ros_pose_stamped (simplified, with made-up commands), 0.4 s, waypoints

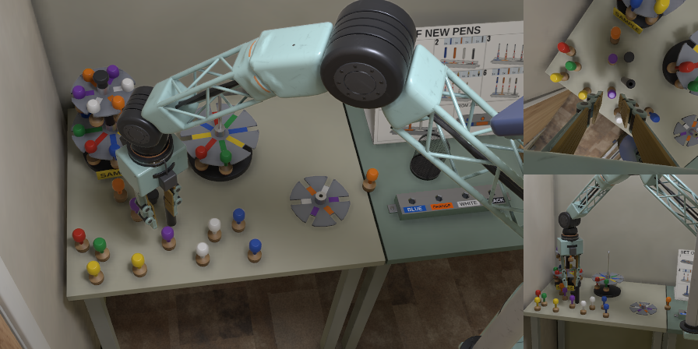R 422 797 930, 0 -1 -100, 52 -86 1, 41. Camera -424 761 2296, 55 -12 -82, -15 -99 5
pose: {position: {x: 0.4219, y: 0.7970, z: 0.9303}, orientation: {x: 0.963, y: 0.269, z: 0.000, w: 0.007}}
gripper: {position: 0.0414}

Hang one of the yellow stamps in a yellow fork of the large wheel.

pose: {position: {x: 0.3612, y: 0.8565, z: 0.9095}, orientation: {x: 0.939, y: 0.345, z: -0.001, w: 0.001}}
